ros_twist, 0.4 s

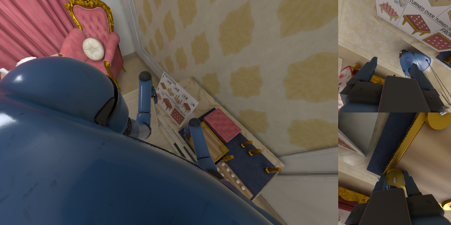R 409 66 62, 0 0 -100, 34 -94 0, 49. L 428 448 230, 0 0 -100, 0 -100 0, 94. Base. Camera 84 37 945, 40 27 -87, 57 -82 0

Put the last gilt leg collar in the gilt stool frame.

right_twist: {linear: {x: 0.000, y: 0.000, z: 0.000}, angular: {x: 0.00, y: 0.00, z: 0.00}}
right_gripper: {position: 0.062}
left_twist: {linear: {x: 0.000, y: 0.000, z: 0.000}, angular: {x: 0.00, y: 0.00, z: 0.00}}
left_gripper: {position: 0.094}
cmd_vel: {linear: {x: 0.000, y: 0.000}, angular: {z: 0.000}}
